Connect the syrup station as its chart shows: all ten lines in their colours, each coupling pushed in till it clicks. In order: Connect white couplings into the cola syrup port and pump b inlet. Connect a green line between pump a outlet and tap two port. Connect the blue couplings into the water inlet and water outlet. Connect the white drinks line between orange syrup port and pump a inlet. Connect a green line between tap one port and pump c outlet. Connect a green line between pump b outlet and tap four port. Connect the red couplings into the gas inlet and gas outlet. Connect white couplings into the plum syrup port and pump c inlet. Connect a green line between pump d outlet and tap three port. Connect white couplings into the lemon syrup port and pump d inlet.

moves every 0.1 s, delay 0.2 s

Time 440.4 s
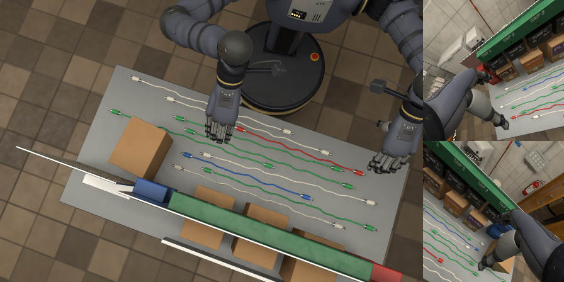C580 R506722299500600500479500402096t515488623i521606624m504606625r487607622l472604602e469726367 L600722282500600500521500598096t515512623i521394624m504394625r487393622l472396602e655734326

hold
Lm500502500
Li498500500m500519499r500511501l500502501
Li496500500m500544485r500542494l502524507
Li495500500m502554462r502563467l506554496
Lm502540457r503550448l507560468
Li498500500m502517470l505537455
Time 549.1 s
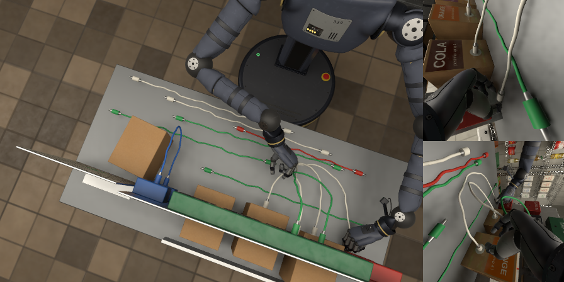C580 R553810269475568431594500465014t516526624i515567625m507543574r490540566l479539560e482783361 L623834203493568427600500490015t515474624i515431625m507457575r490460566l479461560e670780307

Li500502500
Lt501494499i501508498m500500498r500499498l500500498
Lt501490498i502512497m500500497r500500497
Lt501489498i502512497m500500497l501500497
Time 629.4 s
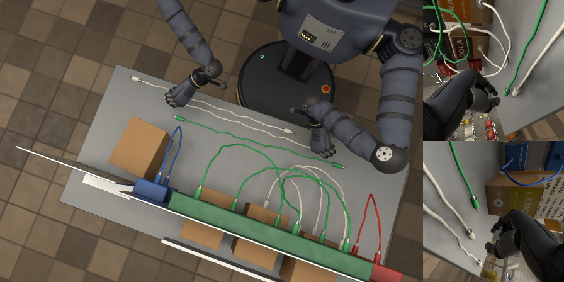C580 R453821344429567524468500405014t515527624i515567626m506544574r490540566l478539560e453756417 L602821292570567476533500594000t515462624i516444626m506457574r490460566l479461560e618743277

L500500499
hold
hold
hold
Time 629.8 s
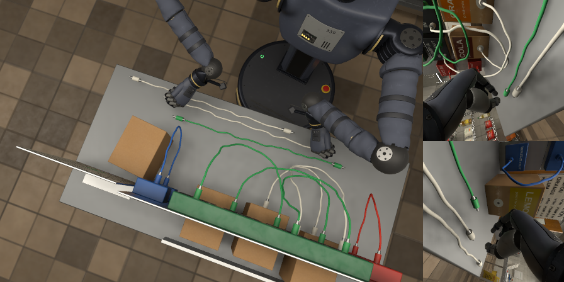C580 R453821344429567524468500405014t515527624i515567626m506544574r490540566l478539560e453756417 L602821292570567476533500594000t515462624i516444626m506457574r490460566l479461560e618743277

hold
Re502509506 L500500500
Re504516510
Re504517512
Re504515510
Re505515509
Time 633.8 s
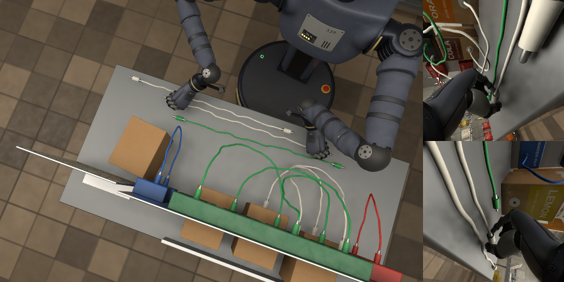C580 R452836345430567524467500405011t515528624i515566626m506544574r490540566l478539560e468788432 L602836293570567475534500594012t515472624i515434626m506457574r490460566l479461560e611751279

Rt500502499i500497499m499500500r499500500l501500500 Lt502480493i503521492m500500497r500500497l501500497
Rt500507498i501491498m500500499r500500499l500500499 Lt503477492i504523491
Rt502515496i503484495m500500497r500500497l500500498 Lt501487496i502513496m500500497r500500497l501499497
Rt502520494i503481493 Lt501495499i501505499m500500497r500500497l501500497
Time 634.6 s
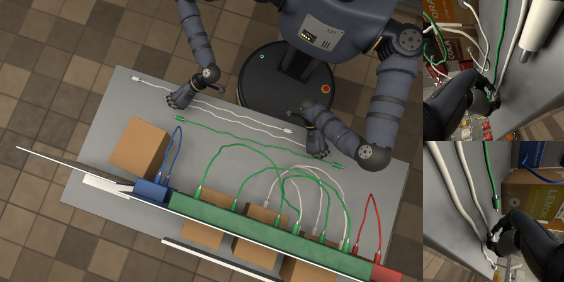C580 R452836345430567524467500405004t515533624i516560625m506544570r490540562l479540556e468788432 L602836293570567475534500594005t515468624i516439625m506456569r490460561l479461555e611751279

Rt503527489i505473488m500500497l500500498 Lt502483495i502514495l500499499
Rt504527488m500500497r500501497l500500498 Lt503479493i503519493m500499498r500499498l500499499
Rt504528488i505472487m500500497l500501498 Lt504477491i504521491m500499498l500499498
Rm500501498 Lt504475490i505524490m500499498r499499498
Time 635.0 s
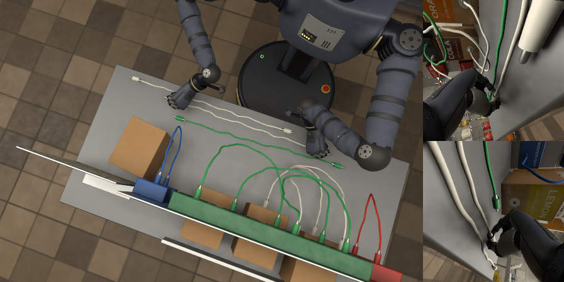C580 R452836345430567524467500405003t515533624i516560625m507544566r490540559l479540553e468788432 L602836293570567474534501594004t514467624i516440625m506456565r490459559l479460553e611752279

Lt504474489i505525489l500499499
Rm500501499r499501499l500501499 Lm500500499r500499499
Lr500499499
R501501500 L500500500
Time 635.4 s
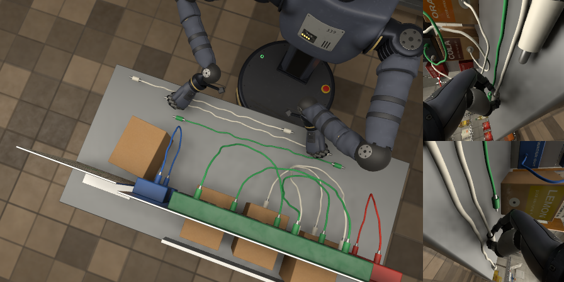C580 R452836345430567524467500405004t515534624i517560625m507545564r490541557l478541552e468788432 L602836293570567474534501594004t515466623i516440625m507455563r490458557l478458551e611752279

R501488500r500502499 L500487500
R500471500 L500471500
R499456500e495492499 L500457500t503481493i504519492r500499499e509466496
R501452499e489485496 L500451500t502489497i502511496m500500499l500500499e501451501
R508456493500496500500 L493450500500504500500i502512496e492441507
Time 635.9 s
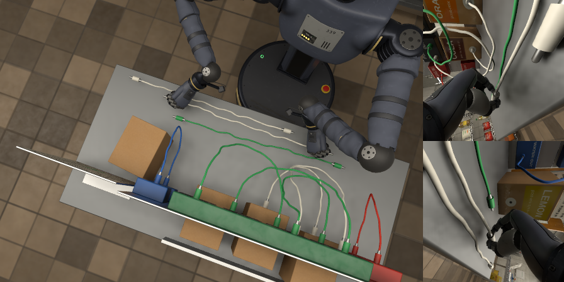C580 R452831345430567524467500405004t515534624i517560625m507545563r490543556l478542551e467786432 L602831293570567475534500594004t515466623i516440625m507455563r490458556l478458551e612747278

R515463485500491500500 L483452501501509500500t502486495i501515494e489440513
R524476477501486499500 L473457502501514499500i502514495e491451514
R530486471501483499500 L466463501501517499500t501489497i501510497e493463514
R532491469500481500500t505527488 L463466501501518500500e497468513
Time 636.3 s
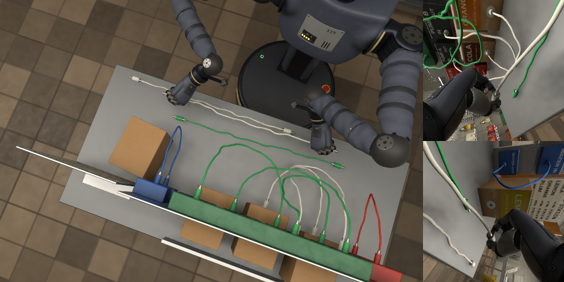C580 R455812342429567519474500404004t515534624i517560625m507545563r490543555l478542551e463782429 L598810293567568470540500592005t515467624i516440625m507455562r490457555l478458550e611724281

R533492468500480499500 L462466501501519501500e501469513
R533494469500480499500 L464465502500519501500t502488496i502512496m500500501l501500501e506470512
R531494470500481499500 L466465502500519501500e511472512
R529496472500481499500 L469466502501519501500t502485495i503515495e516474511
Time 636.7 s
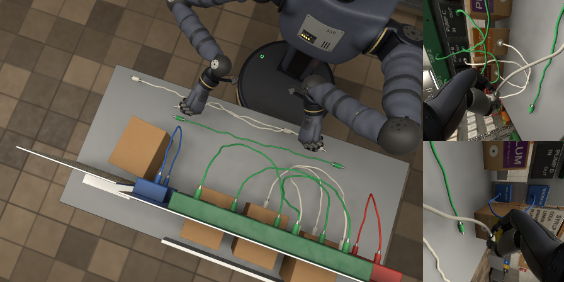C580 R469807328427568500501501400004t515534624i517560625m507545563r490543555l478542551e464785420 L582794293558568454563499578005t515467624i515439625m507455562r490457555l478458550e609709286

R527496473500480499500 L471466502501520500500t501488496i502512496e521478508
R526498475500480499500 L474467502501520501500t501485495i502515495e526487502
R524499476500480499500 L478469502501519501500t502482494i502518493e529491500
R522501477500480499500 L481471501501519501500t503480492i504521491
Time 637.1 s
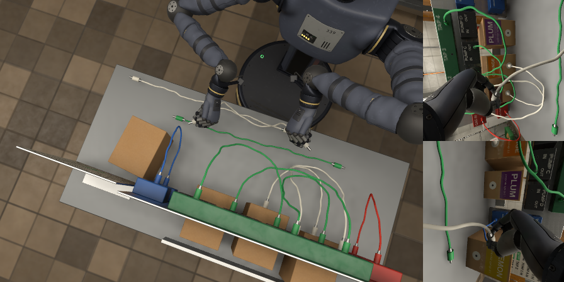C580 R481805315430569480529502404004t515534624i517560625m507545563r490543555l478542551e464787412 L568779293542568440582499557005t515467624i516439625m507455563r490457555l478458551e616698291

R520502478500481499500 L483472501501520501500t503477491i504523490
R519503479500481498500t506527489 L486473502501520501500t503474489i504525488
R518503480500480498500 L489475503501519501500t504475489i500526488
R517504481500480499500 L492478503501518500500t508475490i498527487
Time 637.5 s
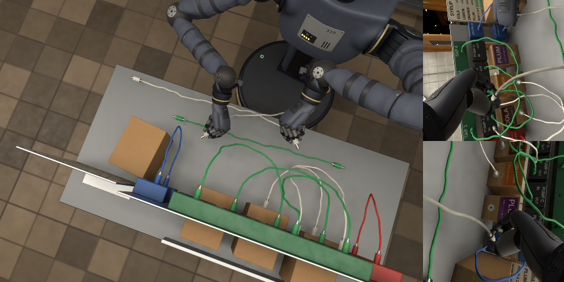C580 R492806304439569461556502417004t515534624i517560625m507545563r490543555l478542551e464786407 L558766294523570432595499530004t515466623i520440625m507455563r490457555l478458551e628694291

R516505481500480499500 L493481503501518500500
R515506480500481499500 L494483503501519501500e532505501
R514507480500481499500 L495484502501520501500t510474489i504526488
R514509477500480499500 L493488497501520501500
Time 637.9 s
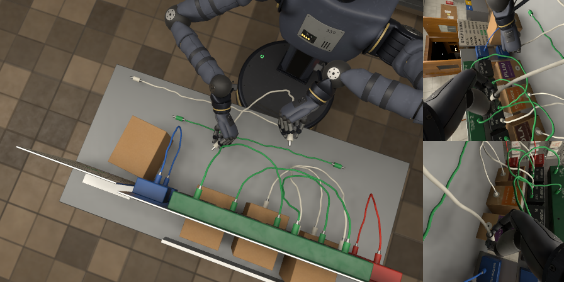C580 R500807295455570446578501437004t517533624i517560625m507545563r490543555l478542551e463784402 L553757295503570429600499503003t512465623i517440625m507455563r490457555l478458551e642695291

R511510473500481499500t501529488i504472487 L489493488501519501500
R505511474500487499500 L485504474501513500500t503473488
R501510479500493499500 L483513462501507500500
R499507488 L483520457500503500500t500474488e495517489
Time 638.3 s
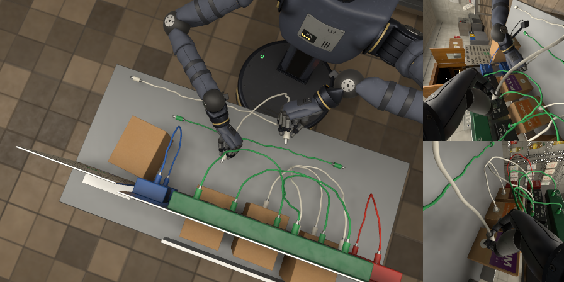C580 R506811284472571435592501461004t518533624i517560625m507545563r490543555l478542551e463780394 L549751294482571432597500474004t519466624i516440625m507455563r490457555l478458551e654700291

R499502497500499500500 L484521456e492515490
L485521458e489515490
R500500500 L486522458e488515490
R499502496 L486522457t499474489e486513491
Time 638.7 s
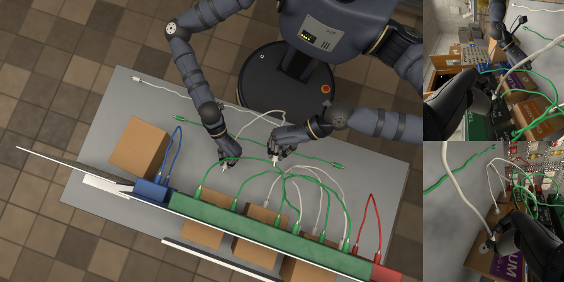C580 R506814278477571434594500467004t517533624i516560625m507545563r490543555l478542551e464780389 L542757279477571434595500468003t519466624i516440625m507455563r490457555l478458551e652707286

R498506492 L486522457e484512492
R495512485 L487521462
R492518477 L489520469
R492519476 L491518475
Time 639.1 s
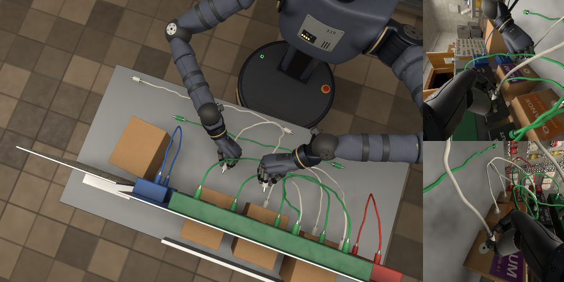C580 R506815277477571434595500467004t517533624i516560625m507545563r490543555l478542551e465781388 L535768258477571434595500468004t518466623i516440625m507455563r490457555l478458551e645712282

R493518480 L493518479t501476490i505524489
R494515483 L495516483t500484494i503517494m500500499
R495513486 L495513487t499489497i502512497
R497508492 L497507492
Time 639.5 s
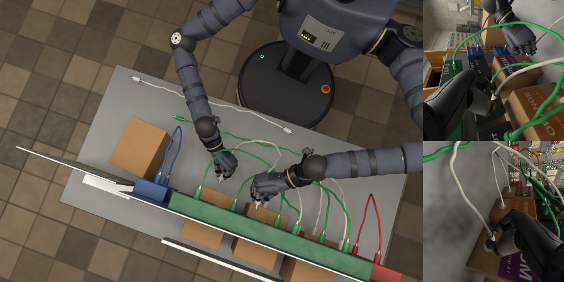C580 R503823267477571434595500467004t517533624i516560625m507545563r490543555l478542551e469783381 L531776246477571434595500468004t516466624i516440625m507455563r490457555l478458551e639717280

Li502512496
L500499500t502488496
hold
R500500500
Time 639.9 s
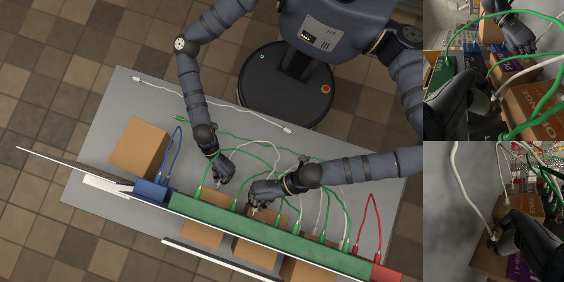C580 R501827263477571434595500467004t517533624i516560625m507545563r490543555l478542551e471784378 L530780242477571434595500468005t514467624i516440625m507455562r490457555l478458551e637720279

hold
hold
hold
hold
